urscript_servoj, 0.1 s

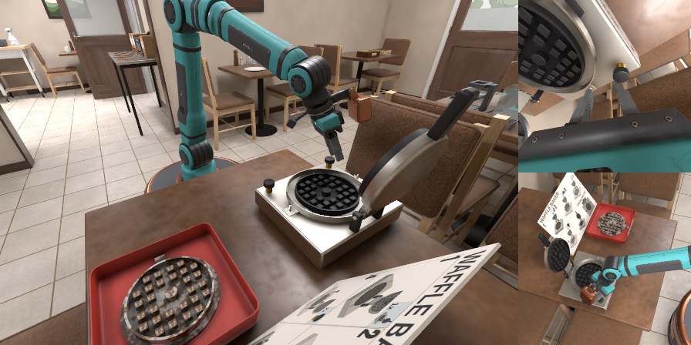R joints -17 5 106 14 47 -56, 729 247 873, 32 28 -90, -88 44 -18, 42. Camera 1151 -236 1200, -74 40 -54, 49 87 -2
servoj([-0.2994, 0.0803, 1.8511, 0.2416, 0.8139, -0.9785])
rq_move(159)

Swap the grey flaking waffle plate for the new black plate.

servoj([-0.3337, 0.1306, 1.7561, 0.1212, 1.0743, -1.1754])
